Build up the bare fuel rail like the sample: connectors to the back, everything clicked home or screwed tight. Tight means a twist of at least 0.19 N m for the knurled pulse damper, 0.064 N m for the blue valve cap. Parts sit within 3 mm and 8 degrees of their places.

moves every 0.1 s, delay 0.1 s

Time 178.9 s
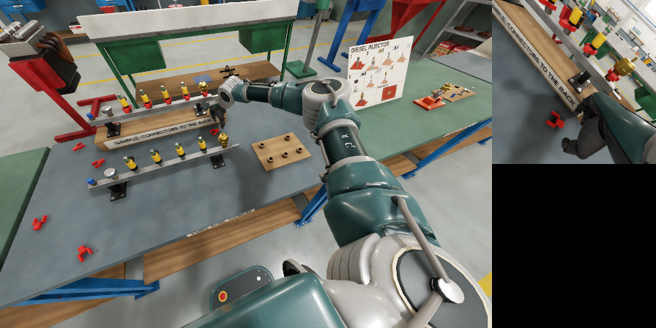C554 R468624402500600500437500577029t515516624i515577625m506544574r490540566l479539560e544554331

hold
hold
hold
R498502498t500504500i500496500
R496505499t500505500i500495500
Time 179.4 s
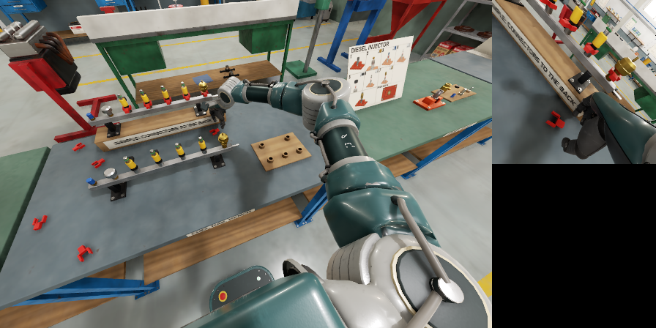C554 R467624402500600500436500577028t515517624i515576625m506544575r490540566l478539560e544554331

R493511499500501500500i500495500e488506501
R493515499t500504500i500495500e487507501
R494515499500501500500t500504500i500495500
R496513499t500504500i500495500
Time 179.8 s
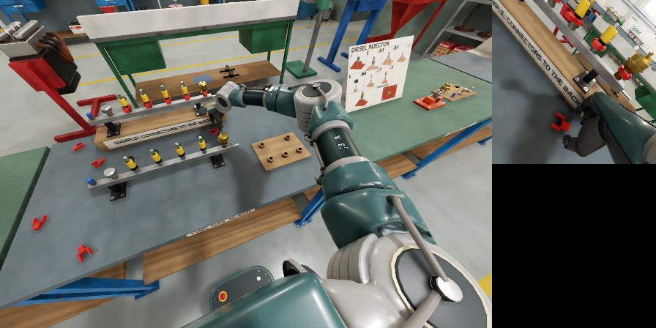C554 R465630403500600500437500578019t515523624i515570625m506544575r490540566l478539560e540556332

R498509498t500504500i500495500
R499505498t500504500i500495500
Rt500504500i500495500
R499501498500499500500t500504500i500495500
